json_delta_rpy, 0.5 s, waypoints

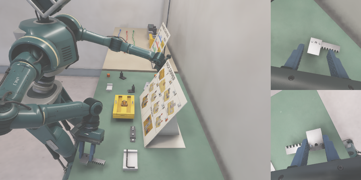R 271 -423 53, -12 -35 -93, -97 25 3, 32. L 698 242 69, 44 35 -83, 59 -81 -2, 52. Base. Camera 435 -957 705, 3 85 -53, 100 -1 5

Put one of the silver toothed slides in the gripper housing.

{"right": {"position": {"x": 26.4, "y": 73.1, "z": 83.9}, "rotation": {"roll": 6.8, "pitch": -1.6, "yaw": 33.4}, "grip": 0.00}, "left": {"position": {"x": -0.1, "y": 0.1, "z": 0.0}}}
